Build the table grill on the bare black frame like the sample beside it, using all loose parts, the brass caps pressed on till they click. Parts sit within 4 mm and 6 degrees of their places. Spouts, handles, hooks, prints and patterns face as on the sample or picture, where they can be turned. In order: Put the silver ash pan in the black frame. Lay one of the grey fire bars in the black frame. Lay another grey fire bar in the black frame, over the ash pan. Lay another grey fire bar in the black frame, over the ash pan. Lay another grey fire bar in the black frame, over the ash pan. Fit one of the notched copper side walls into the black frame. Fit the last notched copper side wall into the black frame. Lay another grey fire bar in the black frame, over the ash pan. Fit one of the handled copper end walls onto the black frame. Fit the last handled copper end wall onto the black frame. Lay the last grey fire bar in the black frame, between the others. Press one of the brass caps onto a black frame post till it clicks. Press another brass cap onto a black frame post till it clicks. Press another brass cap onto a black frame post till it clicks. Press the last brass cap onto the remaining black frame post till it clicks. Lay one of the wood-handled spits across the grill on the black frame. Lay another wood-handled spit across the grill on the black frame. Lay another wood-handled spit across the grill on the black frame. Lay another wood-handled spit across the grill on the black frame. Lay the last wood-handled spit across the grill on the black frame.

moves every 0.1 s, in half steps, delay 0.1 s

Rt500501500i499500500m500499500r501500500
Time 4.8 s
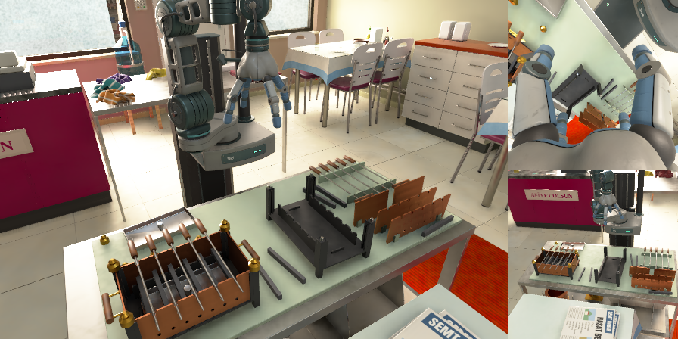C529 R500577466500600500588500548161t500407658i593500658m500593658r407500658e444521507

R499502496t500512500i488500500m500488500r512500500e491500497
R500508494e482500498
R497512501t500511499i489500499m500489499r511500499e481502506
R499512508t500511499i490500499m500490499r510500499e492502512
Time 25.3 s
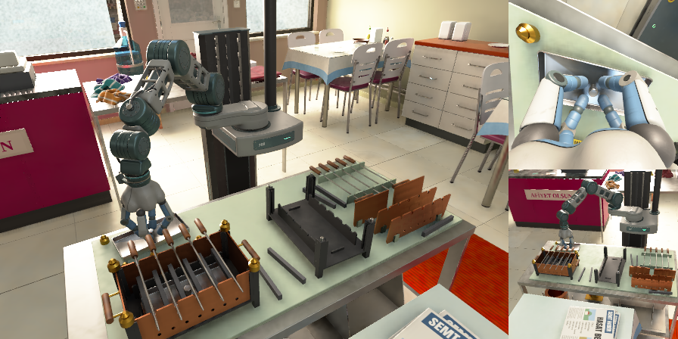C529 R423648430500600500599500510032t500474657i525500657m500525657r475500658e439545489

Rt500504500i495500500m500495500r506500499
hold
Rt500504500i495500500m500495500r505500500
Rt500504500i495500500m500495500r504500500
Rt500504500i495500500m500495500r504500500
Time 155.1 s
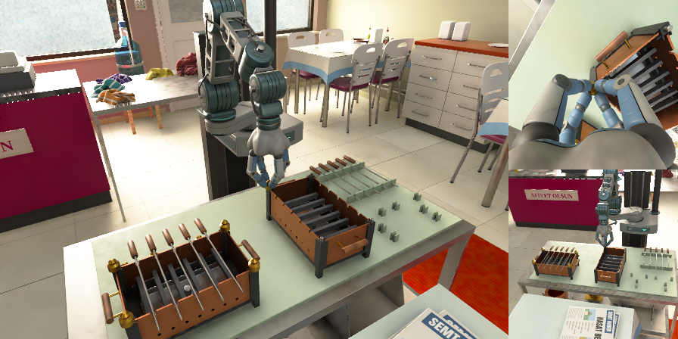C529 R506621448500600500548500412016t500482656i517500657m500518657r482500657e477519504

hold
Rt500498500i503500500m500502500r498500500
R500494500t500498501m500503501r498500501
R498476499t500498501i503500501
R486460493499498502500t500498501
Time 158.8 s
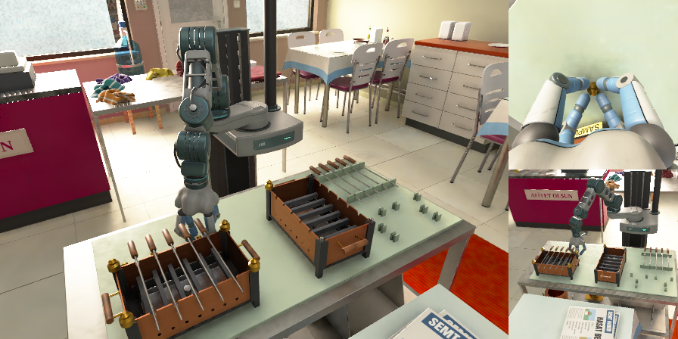C529 R457648425494600497569502427024t500479658i521500658m500521657r478500657e462536481

Rt500505500i495500500m500495500r504500500
hold
Rt500505500i494500500m500495500r505500500
Rt500505500i494500500m500495500r505500500
Rt500505500i494500500m500495500r500500501
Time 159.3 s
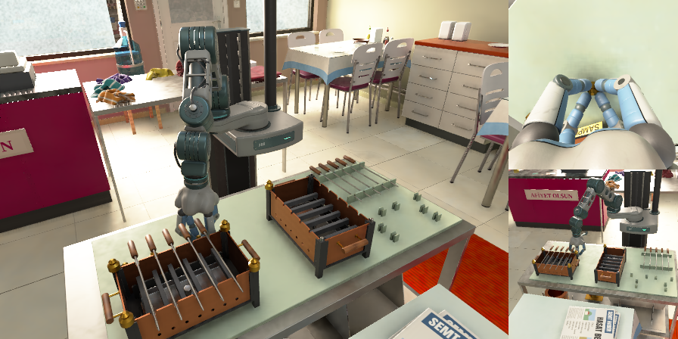C529 R457648425494600497569502427014t500484658i516500658m500517658r482500658e462536482

Rt500504498i494500497m500494497r506500497
Rt500511493i483500490m500483490r518500490
Rt500517488i475500482m500473482r528500482
Rt500513492i480500487m500479487r522500487
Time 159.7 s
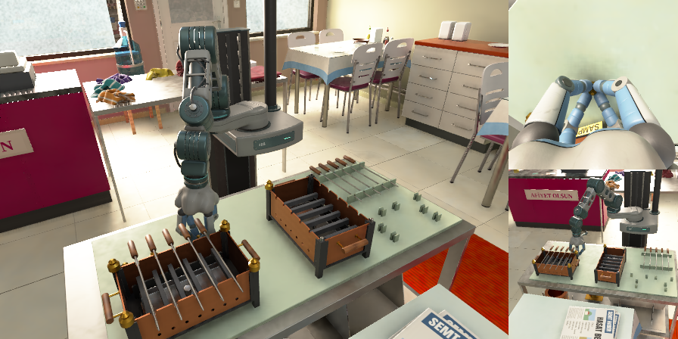C529 R457648425494600497569502427010t500486657i513500657m500515657r484500657e462536482

Ri483500489m500480488r520500488
Rt500511494
hold
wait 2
R502480501
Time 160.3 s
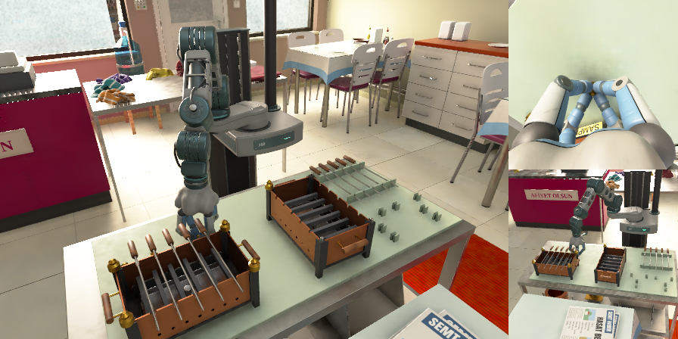C529 R457648425494600497569502427009t500486656i513500656m500514657r484500657e462536482

R504456501
R508422501
R515396499
R535386491501500498500t500513493i480500488m499478486r523500486
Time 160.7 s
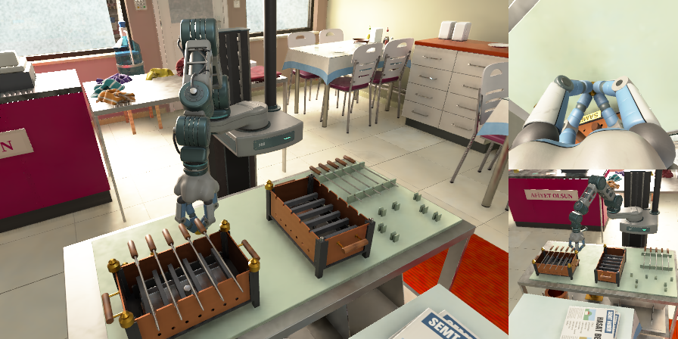C529 R459633425494600496569502427009t500486656i513500656m500514657r484500657e463529488

R558392480t500515492i477500486m499475484r526500484
R586420467503500499500t500517490i475500483m499472481r528500481
R609450455m499472481e554514468
R620478447503500497500m499473481
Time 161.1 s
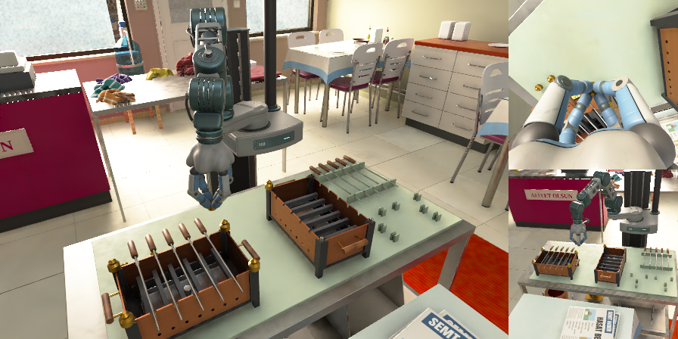C529 R476615418495600497569501427009t500486656i512500656m500514657r484500657e471527488

R623494446i475500484m499473481r528500482
R623502446501500496500m499473481
R623502446m499473481
R621500445501500498500m498473482
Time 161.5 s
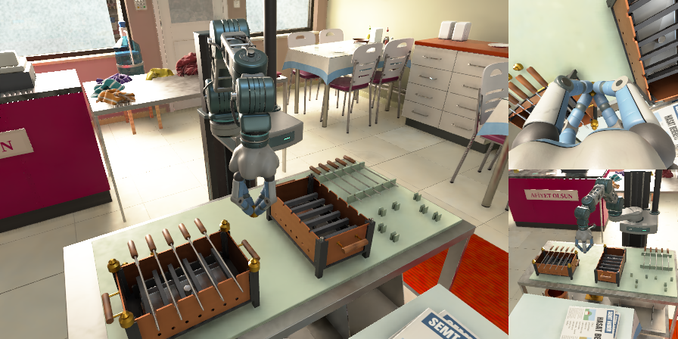C529 R502615407497600499569501427009t500487656i512500656m500514656r484500657e486534476

R620500447501500498500t500511494i483500490m498480488r521500488
R615502449501500498500t500513493i481500488m498478486r523500486
R603502454501500498500t500515492i478500486m498475484r526500484
R576504465499500497500t499517490i475500484m498472481r528500481
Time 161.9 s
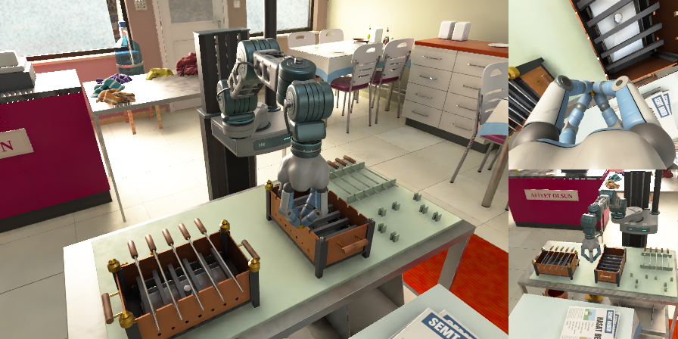C529 R527615396498600500569502427009t500486656i512500656m500514657r484500657e505547464

R548506479m498472481
R520504490m498472481
R506504494t499516491i476500484m498472481r528500482
Rt499514492i479500487m498475484r525500485
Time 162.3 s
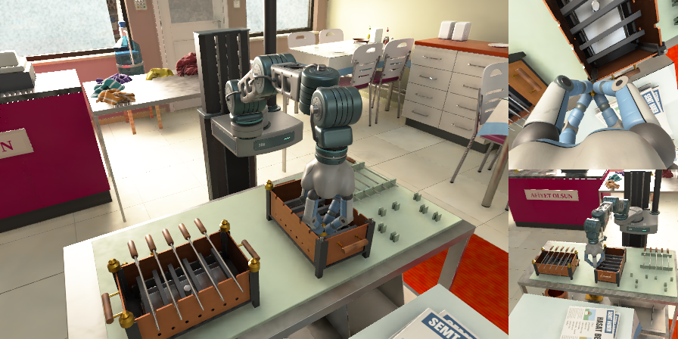C529 R533616393499600500569501427009t500487656i512500656m500514657r484500657e511552461

Rt499511495i484500491m498480488r520500489
Rt499511495m498480488r520500488
Rm497480488r521500488
R500500500t499511494m497480488
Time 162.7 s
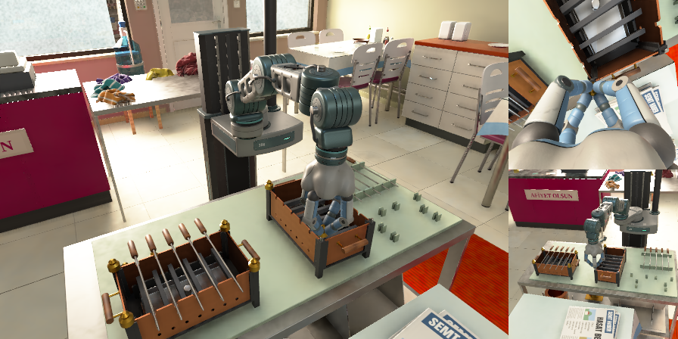C529 R533616393499600499569500427009t500486657i513500656m500514657r484500657e510552461

R500506500t499511494m497480488
R499512502t499511494m497480488
R499514502t499511494m497480488
R500512500t499511494m497480488
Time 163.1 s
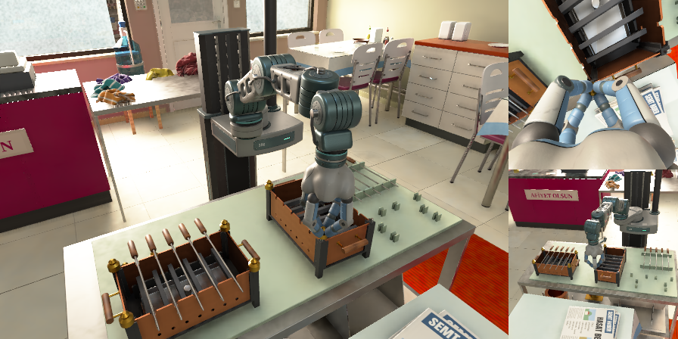C529 R533618393499600499569500427009t500486657i513500656m500514657r484500657e510552461

R500510500t499511494m497480488
R500508500t499511494m497480488
R500504500t499511494m497480488
Rt499511494m497480488
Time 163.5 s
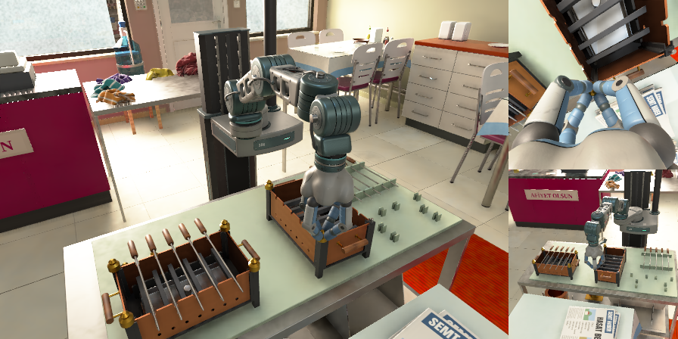C529 R533620393499600499569500427009t500486656i513500656m500514657r484500657e510552461

Rt499511494m497480488
Rt499511494m497480488
Rt499511494m497480488r521500487
R500508500501500498500t499511494i484500491m497480488
R499514502t499511494m497480487
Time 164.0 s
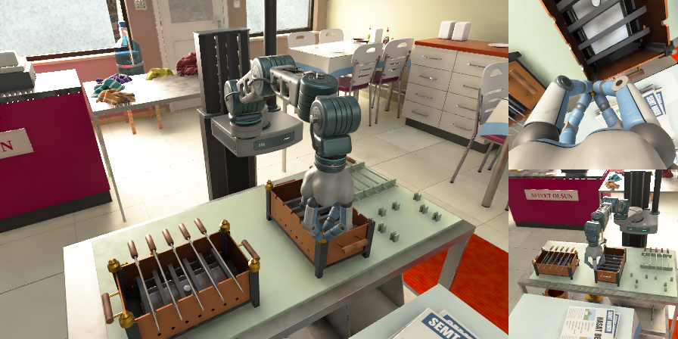C529 R533620393499600499569500427009t500486656i513500656m500514657r484500657e509552461

R500518500501500498500t499511494m497480487
R500526500t499513493i481500489m497477485r524500485e494514492
R500530500t499515492i479500487m497475484r526500484e496514492
R500532500t500517490i474500482m500473483r527500483e498512495
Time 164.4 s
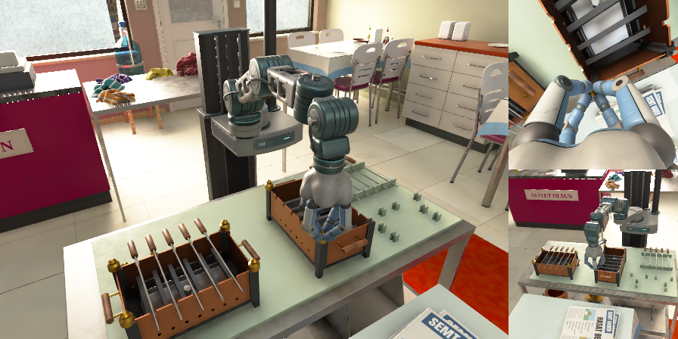C529 R533621393500600499569499427009t500486656i512500656m500514656r484500656e508553461

R500534500
hold
hold
R500522500
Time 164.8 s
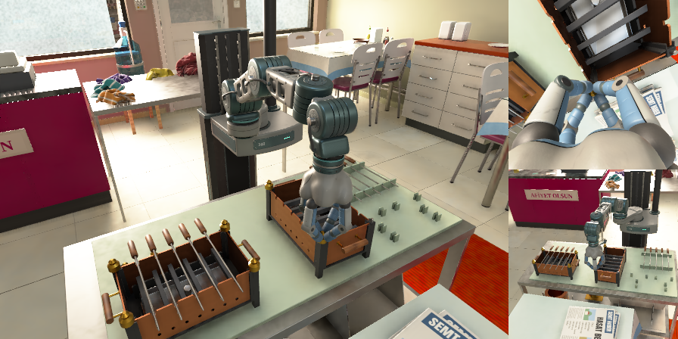C529 R533621393501600498569498427008t500487656i512500656m500514656r484500656e508553461

R500510500
R500502500
R500496500
R500494500
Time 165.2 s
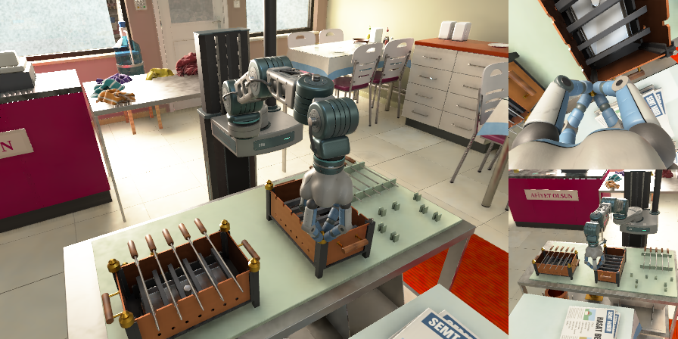C529 R533621393500600500569500427009t500487656i512500656m500514656r484500656e508553461

Rt500512494i481500489m500480489r520500489
Rt500513493i479500487m500478487r522500487
Rt500515491i477500485m500476485r525500485
R500500500t500517489i474500482m500473482r528500482
hold
Rt500517490r527500483
R500498500
R500500500
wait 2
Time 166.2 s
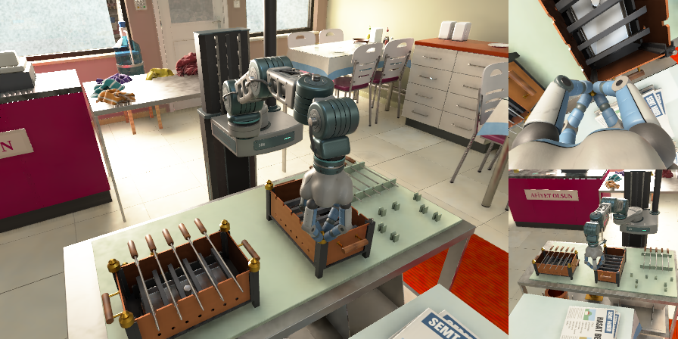C529 R533621393500600500569500427010t500486656i513500656m500514656r484500656e508553461

hold
Rt500516491i475500484m500474484r526500484
Rt500508496i488500493m500487493r513500493
Rt500499500i501500500m500501500r499500500
Rt500498500i502500500m500502500r498500500
Rt500496500i504500500m500504500r496500500
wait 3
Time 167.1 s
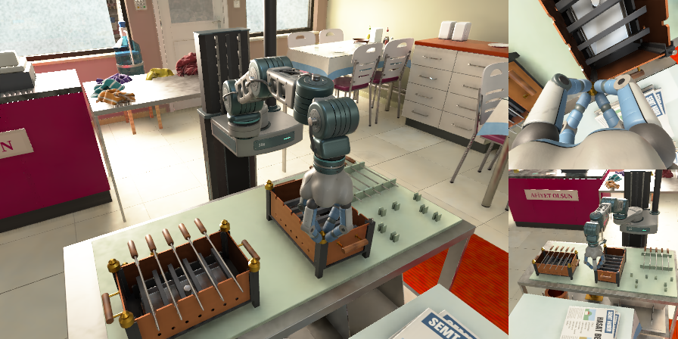C529 R533621393500600500569500427018t500482656i517500656m500518657r480500657e508553461

Rt500499500i503500500m500502500
R497488501t500498501i504500501r500500501
R493470502t500498501m500502501r499500501
R463464502500502500500t500498501
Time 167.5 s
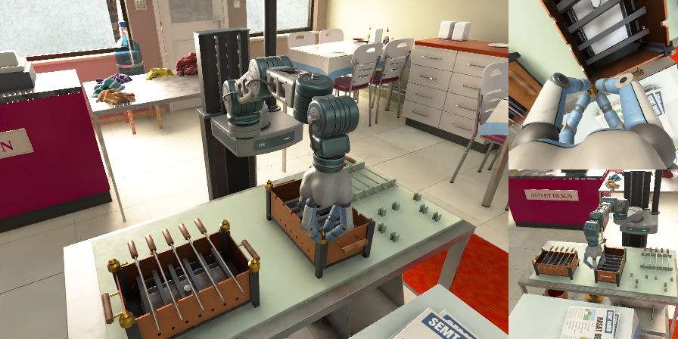C529 R532618393500600500569500427021t500480657i520500657m500520657r479500657e508552461

R422472505502506501500
R387484507502508501500i501500500
R374494509500508500500
R374498509500508500500
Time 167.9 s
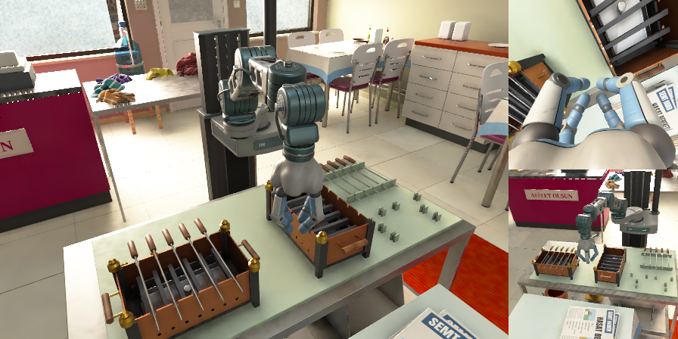C529 R511614394500600500565500424023t500479657i521500657m500521658r479500657e494545464

R372500508500508500500
R372500508500508500500e423490515
R371500510500508500500
R370500509500508500500
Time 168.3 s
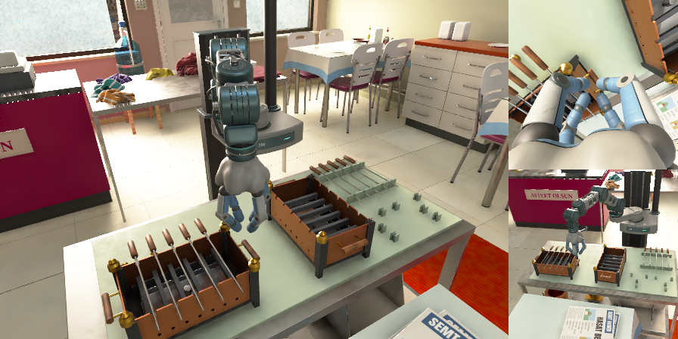C529 R484614396500600500560500420023t500479657i521500657m500521658r479500657e478542468

R371500510500508500500
R371500510502508501500
R370500508500508500500
R372500508500508500500
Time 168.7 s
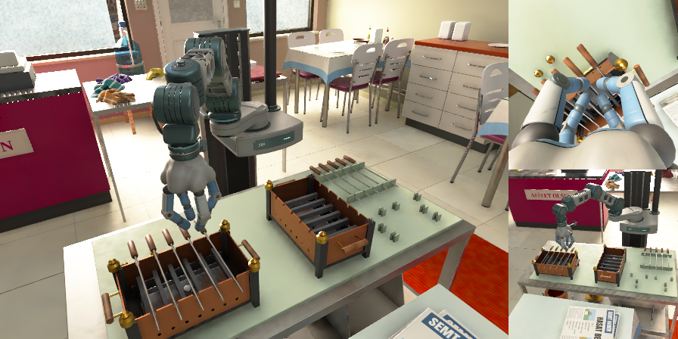C529 R456614398500600500555500417023t500479657i521500657m500521658r479500657e464542469

R372500508500508500500
R372504508499508502500
R374514509499508502500
R393534509500508500500
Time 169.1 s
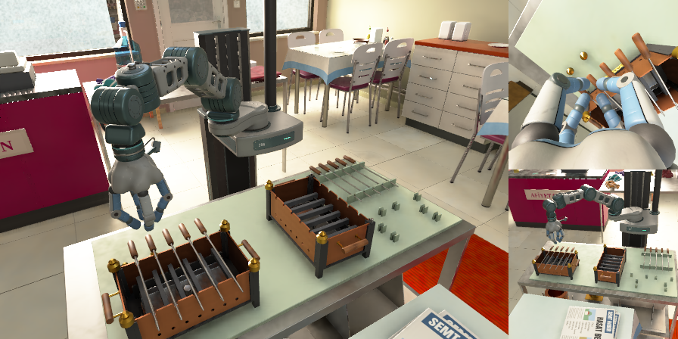C529 R428615400500600500551500414023t500479657i521500657m500521658r479500657e451549468

R418562505500506500500
R451572502
R479560499
R496536501
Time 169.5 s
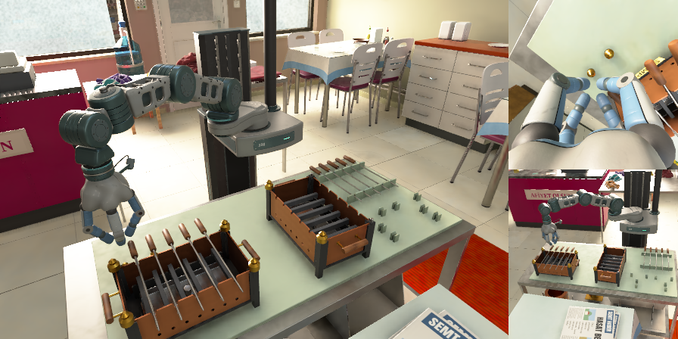C529 R416629401501600500548500412023t500479657i521500657m500521658r479500657e444558467

R500516500e496506501
hold
hold
R503500499
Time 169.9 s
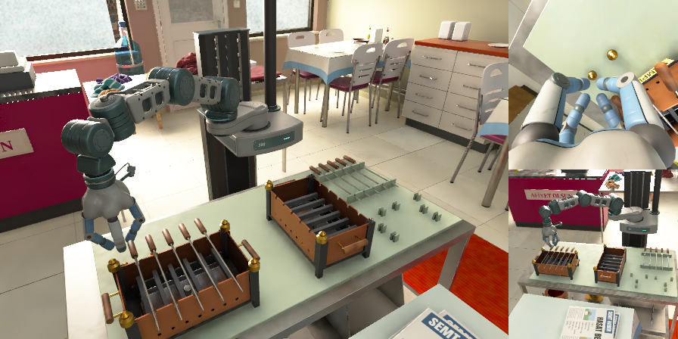C529 R416631401500600500548500412023t500479657i521500657m500521658r479500657e443558467

hold
hold
R498510499
R498528499
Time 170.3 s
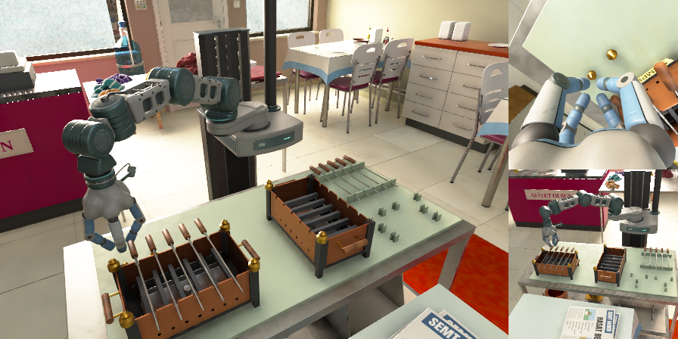C529 R416632401500600500548500412023t500479657i521500657m500521658r479500657e443559467

R496552499
R496572499
R497570501
R500550500
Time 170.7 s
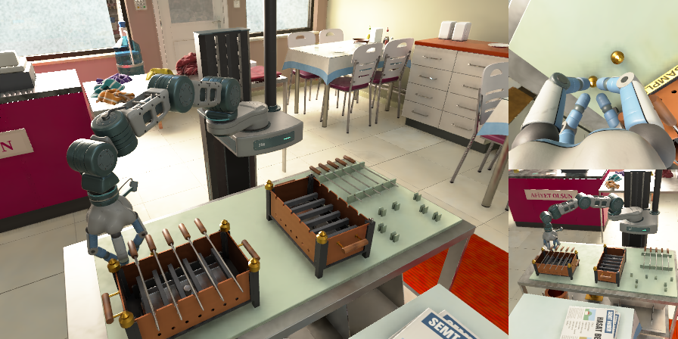C529 R415645401500600500548500412023t500479657i521500657m500521658r479500657e443564465

R500526500
hold
hold
Rt500501500i499500500m500499500r501500500
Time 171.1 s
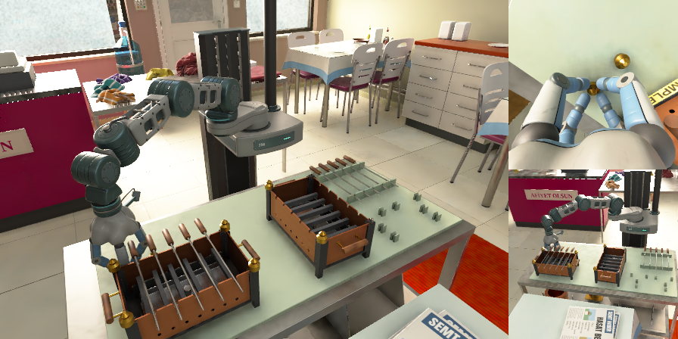C529 R415648401500600500548500412023t500479657i521500657m500521658r479500657e442566465

R500500500t500505500i496500500m500495500r505500500
hold
Rt500505500i496500500m500495500r505500500
Rt500505500i496500500m500494500r505500500
Rt500501500i496500500m500499500r501500500
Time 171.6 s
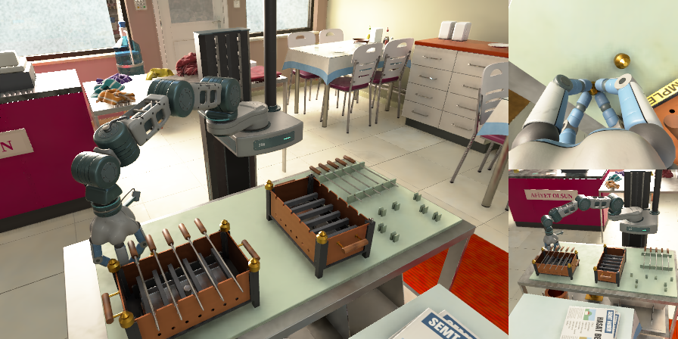C529 R415648401500600500548500412014t500484658i517500657m500517658r483500658e442566465

Rt500499499i495500500m500500499r500500499
Rt500506497i493500497m500490495r509500496
Rt500514493i484500490m500479489r520500489
Rt500515493i481500488m500477488r524500487
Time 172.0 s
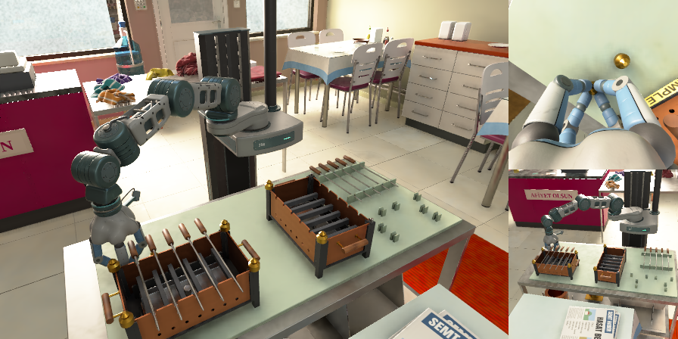C529 R415648401500600500548500412011t500485657i514500658m500515657r484500658e442566465

Rm500478488
hold
Rm500478487
Rt500514493
Rt500514492i481500488m500477486r523500486
Rt500515492i480500488
Ri479500487m499476485r524500485
Rm499475485r525500485
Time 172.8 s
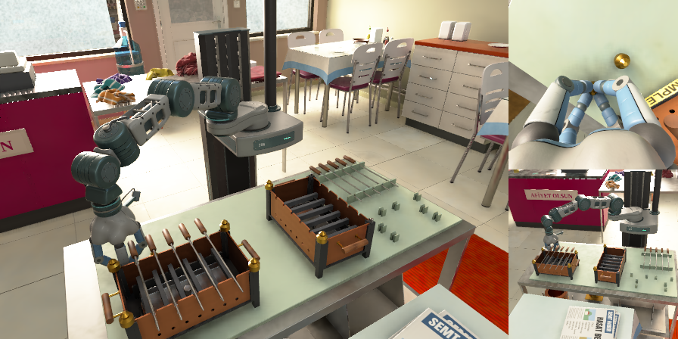C529 R415648401500600500548500412009t500486657i514500657m500514657r485500657e442566465

Rt500516491i479500486
Ri478500486m499474484r526500484
Rm499474484
Ri477500485m499473483r527500483
Rt500517491m499473483
R500494500
R500478500
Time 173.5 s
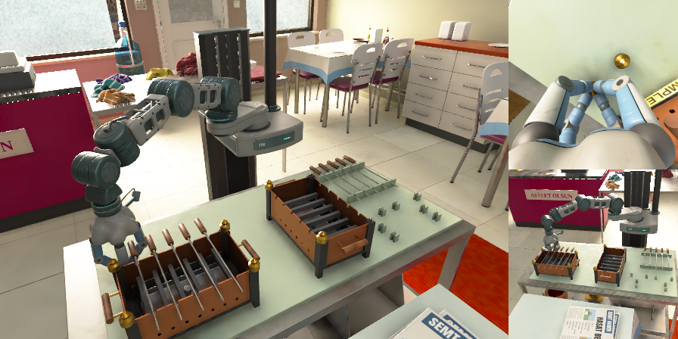C529 R415648401500600500548500412009t500487657i513500656m500514657r485500657e442565465

R500454500
R500416500
R506388500
R525376502t500518490i476500484m499472482r528500482
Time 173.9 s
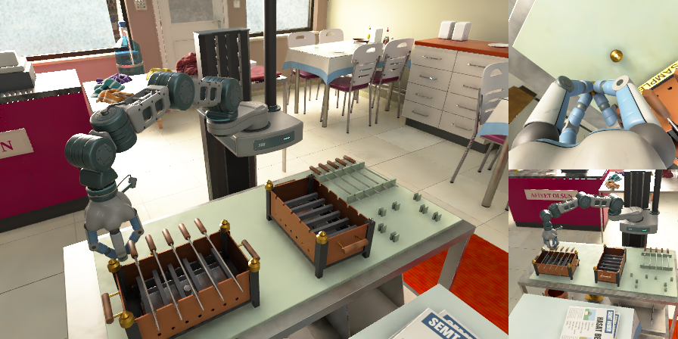C529 R415632400500600500548500412009t500487657i513500656m500514657r485500657e444559467

R550384503t500518489i474500483m499471481r530500480e527448514
R585410504m499471481e542438519
R612440507m499471481e554434521
R631470508m499471481e562440522
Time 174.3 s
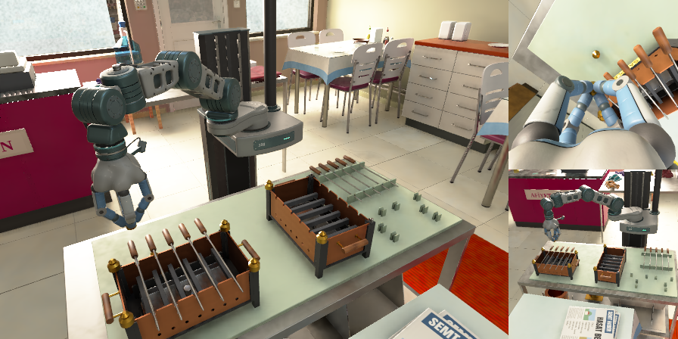C529 R432612401500600500548500412009t500487657i513500656m500514657r486500657e452545471

R635490507m498471481e561454519
R635498507m498471481e560466515
R635500507m498471481e562472511
R635500507m498471481e561480507
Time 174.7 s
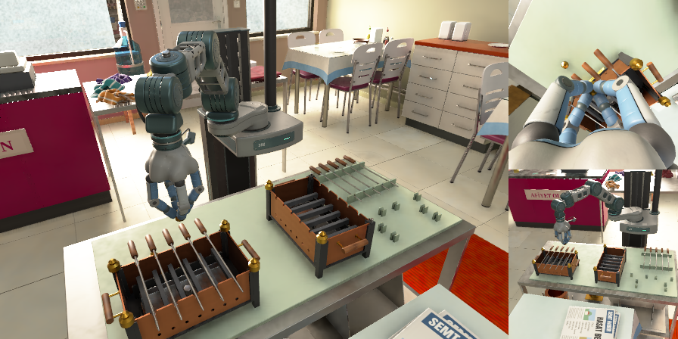C529 R461611403500600500548500412009t500487657i513500656m500514657r486500657e466536474

R635500507m498471481e561486502
R633500506m498471481e561492500
R636498505m498471481
R635498507m498471481
